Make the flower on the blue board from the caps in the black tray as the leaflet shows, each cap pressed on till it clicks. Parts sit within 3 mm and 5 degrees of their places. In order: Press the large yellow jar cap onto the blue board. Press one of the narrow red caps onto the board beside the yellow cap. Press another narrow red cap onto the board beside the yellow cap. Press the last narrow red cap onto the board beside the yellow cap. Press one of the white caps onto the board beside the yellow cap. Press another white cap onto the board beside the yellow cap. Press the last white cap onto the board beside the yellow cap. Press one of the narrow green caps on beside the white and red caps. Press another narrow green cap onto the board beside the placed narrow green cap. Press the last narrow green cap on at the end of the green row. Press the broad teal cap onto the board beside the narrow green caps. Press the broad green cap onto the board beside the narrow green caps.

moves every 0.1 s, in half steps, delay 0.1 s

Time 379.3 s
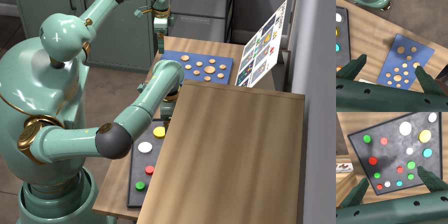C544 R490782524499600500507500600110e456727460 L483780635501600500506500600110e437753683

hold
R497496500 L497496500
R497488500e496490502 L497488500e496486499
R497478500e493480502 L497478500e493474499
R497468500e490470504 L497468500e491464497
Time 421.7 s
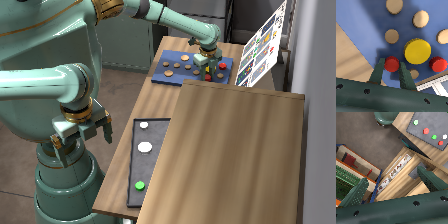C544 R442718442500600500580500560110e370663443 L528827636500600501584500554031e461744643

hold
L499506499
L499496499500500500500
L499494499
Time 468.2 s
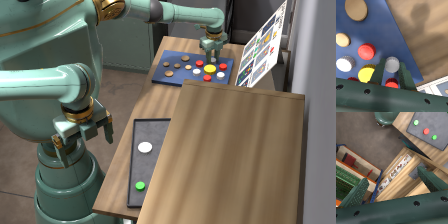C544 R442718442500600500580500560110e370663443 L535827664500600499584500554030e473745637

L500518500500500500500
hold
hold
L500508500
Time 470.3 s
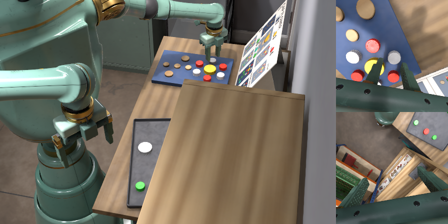C544 R442718442500600500580500560110e370663443 L535819661500600500583500556040e468744641

L494478408500492500500
L492490398499492501500
L492496398496492502500e490518490
L492500398497492500500
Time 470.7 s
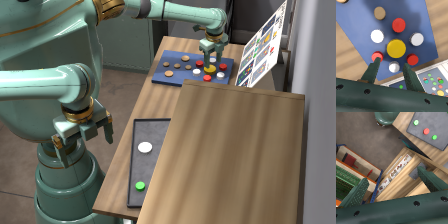C544 R442718442500600500580500560110e370663443 L533814642500600501580499560051e462744643

L492502396499490501500
L492500396499490501500
L493498397499492501500
L493500397499492501500
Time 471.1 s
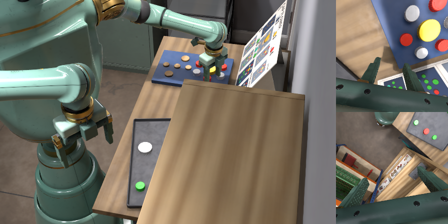C544 R442718442500600500580500560110e370663443 L531814619500600501575499566051e462747640

L493500397499490501500e523518475
L493500397497490500500e526520470
L493500397497490500500e530518468
L492498398499492501500e535518464
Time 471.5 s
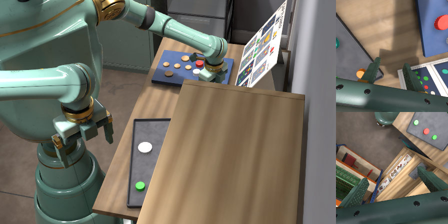C544 R442718442500600500580500560110e370663443 L530814596500600500570499571051e467751635

L492498398499492501500
L492498398500490500500
L492500398500490500500
L492500398497492500500e530524437
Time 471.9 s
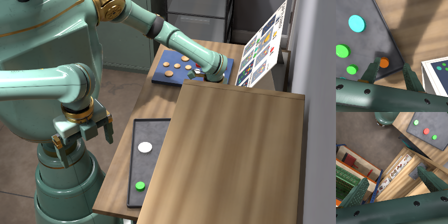C544 R442718442500600500580500560110e370663443 L528814574500600501565499576051e475755626

L492498398497492500500e524528432
L492502401499492501500e522526427
L492506410500492500500e517524427
L494514425499492499500
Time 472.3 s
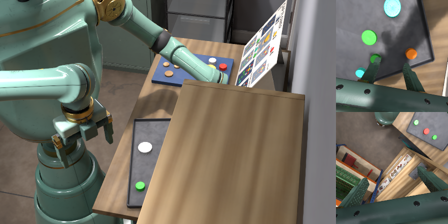C544 R442718442500600500580500560110e370663443 L527815552500600501559500580051e482760611

L494522445497492500500
L495524468500494500500
L498522487500494500500
L500512497
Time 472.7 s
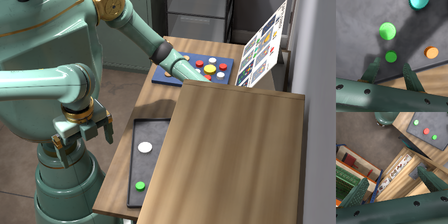C544 R442718442500600500580500560110e370663443 L526820541500600501555500584051e482764599

hold
L499500501
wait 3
L499498501
hold
hold
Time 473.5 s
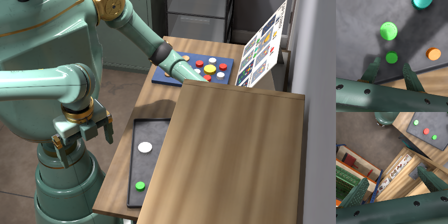C544 R442718442500600500580500560110e370663443 L526821541500600500554500584051e482764599

L500514500
L500528500
L497534500
L497534500
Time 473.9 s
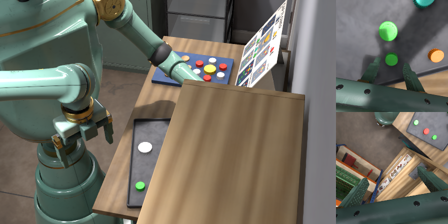C544 R442718442500600500580500560110e370663443 L526825541500600500554500584051e481765598

L500528500
L500520500
L499512501
hold
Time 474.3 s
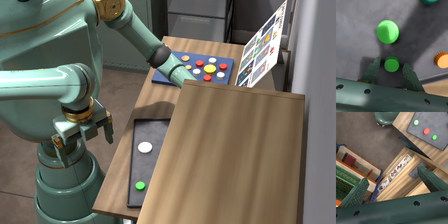C544 R442718442500600500580500560110e370663443 L525831541500600500554500584051e480766597

hold
L499498499499500499460
L500498500499500499460
L500500500500500500464
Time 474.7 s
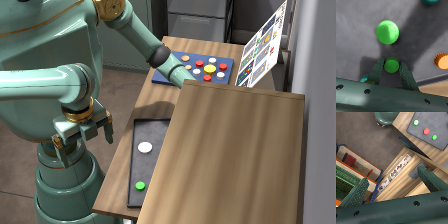C544 R442718442500600500580500560110e370663443 L525831541500600500554500584031e480766597

hold
hold
hold
L500480500
L500460503
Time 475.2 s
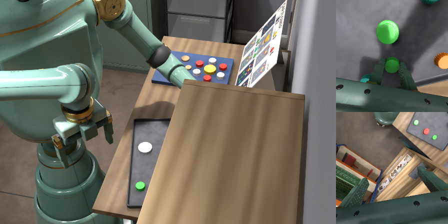C544 R442718442500600500580500560110e370663443 L525831541500600500554500584031e480766597

L498444514
L496436530
L493446560e496482560
L486462587e482478580
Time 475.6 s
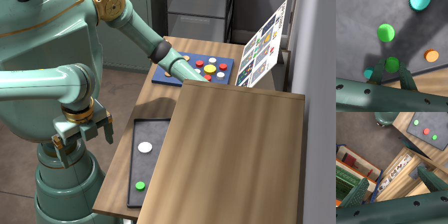C544 R442718442500600501580500560110e370663443 L525820544501600500554500584031e481764603

L484478601e474472588
L484492606e464470584
L486498608e454472577
L486500608e449474570
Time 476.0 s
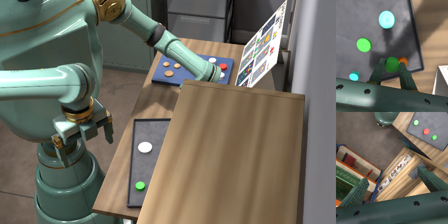C544 R442718442500600501580500560110e370663443 L522814565500600499554500584031e475758621

L484502606501498499500e446476562
L484500606e440476554
L484500606e440476545
L484500606e444476538
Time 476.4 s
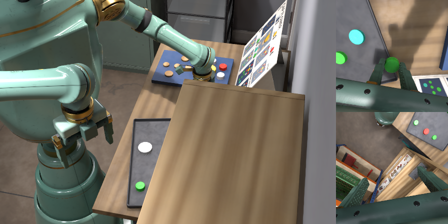C544 R442718442500600501580500560110e370663443 L519814588501600499554500584031e463752635

L484500606e444478532
L484500606e447478527
L483500605e452480521
L484500604e458482518
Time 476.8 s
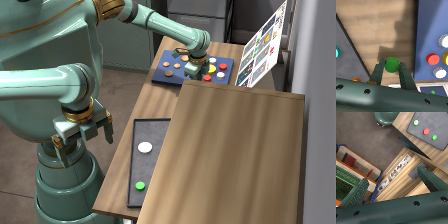C544 R442718442500600501580500560110e370663443 L515814612500600499554500584031e450747643

L484500604e464482515
L485500605e469484512
L485500602e475490506
L485502597e477510492
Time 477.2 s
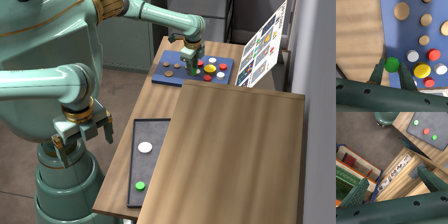C544 R442718442500600501580500560110e370663443 L512814635500600499554501584031e441743647

L486508578e484516488
L490514560e496510493
L492516540
L496516521
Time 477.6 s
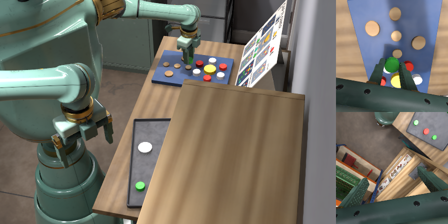C544 R442718442500600500580500560110e370663443 L509816653500600499554501584031e438745645

L499510507
hold
hold
hold
